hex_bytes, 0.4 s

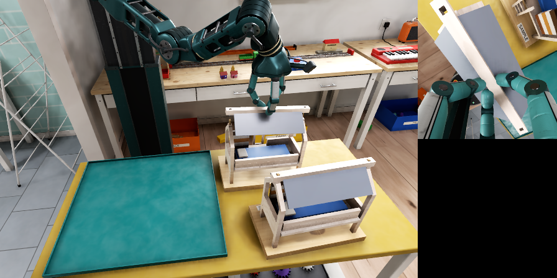R 147 364 615, -1 100 -6, -81 -4 -58, 13, tips 0 -11 149, 19 11 153, -9 5 148. Base. Camera 619, -2 61 79, 100 4 0

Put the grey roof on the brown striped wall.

7F380C85088984D821FFF8007EF7F981A8148157F180780D800800800
